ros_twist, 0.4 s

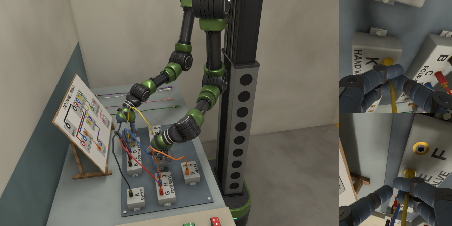R 476 263 77, 9 52 -85, -91 -30 -28, 2, tips 0 -12 143, 12 6 143, -12 9 144. L 344 376 75, 32 -39 -86, 94 26 23, 0, tips 0 2 142, 12 1 142, -12 -6 145. Base. Camera 309 1221 822, -4 -84 -54, -99 8 -6

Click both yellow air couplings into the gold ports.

right_twist: {linear: {x: 0.002, y: -0.001, z: 0.001}, angular: {x: 0.00, y: 0.01, z: -0.01}}
right_gripper: {position: 0.049}
right_thumb: {thumb_x: 0.000, thumb_y: -0.002, thumb_z: 0.000}
right_index: {index_x: 0.000, index_y: 0.027, index_z: 0.003}
right_middle: {middle_x: 0.000, middle_y: 0.016, middle_z: 0.000}
left_twist: {linear: {x: 0.000, y: 0.000, z: 0.000}, angular: {x: 0.00, y: 0.00, z: 0.00}}
left_gripper: {position: 0.001}
left_thumb: {thumb_x: 0.000, thumb_y: 0.004, thumb_z: 0.005}
left_index: {index_x: 0.000, index_y: -0.004, index_z: 0.006}
left_middle: {middle_x: 0.000, middle_y: -0.005, middle_z: 0.004}
cmd_vel: {linear: {x: 0.000, y: 0.000}, angular: {z: 0.000}}
